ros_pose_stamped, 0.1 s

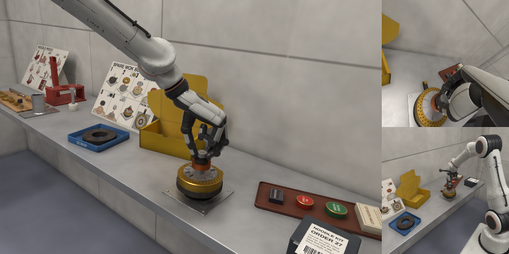R 621 -378 941, 2 0 -100, 63 -78 1, 18, tips 22 47 176, 34 86 178, 8 87 178, -14 61 80, -31 59 72. Camera -5 -717 1285, 80 49 -36, 54 -84 7
pose: {position: {x: 0.6207, y: -0.3780, z: 0.9409}, orientation: {x: 0.943, y: 0.333, z: 0.008, w: 0.002}}
gripper: {position: 0.0179}
thumb: {thumb_x: 0.0215, thumb_y: 0.0473, thumb_z: 0.1760}
index: {index_x: 0.0339, index_y: 0.0864, index_z: 0.1782}
middle: {middle_x: 0.0080, middle_y: 0.0865, middle_z: 0.1776}
ring: {ring_x: -0.0142, ring_y: 0.0607, ring_z: 0.0799}
little: {little_x: -0.0309, little_y: 0.0589, little_z: 0.0725}

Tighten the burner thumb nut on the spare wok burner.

pose: {position: {x: 0.6213, y: -0.3775, z: 0.9417}, orientation: {x: 0.973, y: 0.233, z: 0.004, w: 0.000}}
gripper: {position: 0.0029}
thumb: {thumb_x: 0.0247, thumb_y: 0.0792, thumb_z: 0.1639}
index: {index_x: 0.0304, index_y: 0.0675, index_z: 0.1712}
middle: {middle_x: 0.0075, middle_y: 0.0718, middle_z: 0.1705}
ring: {ring_x: -0.0144, ring_y: 0.0611, ring_z: 0.0795}
little: {little_x: -0.0303, little_y: 0.0589, little_z: 0.0725}
